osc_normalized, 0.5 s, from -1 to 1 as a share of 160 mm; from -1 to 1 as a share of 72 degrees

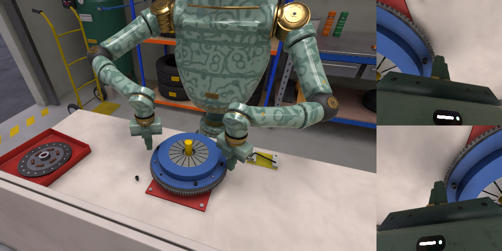R 401 -179 84, 1 -1 -100, -43 90 -1, 0. L 402 140 84, 0 1 -100, 45 89 1, 0. Base. Camera 922 168 642, -75 -27 -60, -33 94 -1

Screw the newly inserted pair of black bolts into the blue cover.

[0.016, 0.042, -0.002, 0.003, 0.002, -0.301, 1.00, 0.017, -0.041, 0.005, 0.001, -0.004, 0.296, 0.99, 0.000, 0.000, 0.000]
